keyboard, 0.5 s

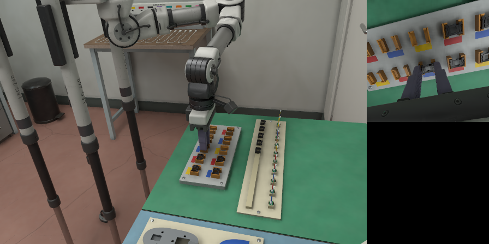R 20 511 759, 0 100 0, -29 0 -96, 23. Base. Camera 1346, -4 50 87, 100 8 0

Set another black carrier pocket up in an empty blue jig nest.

> z15
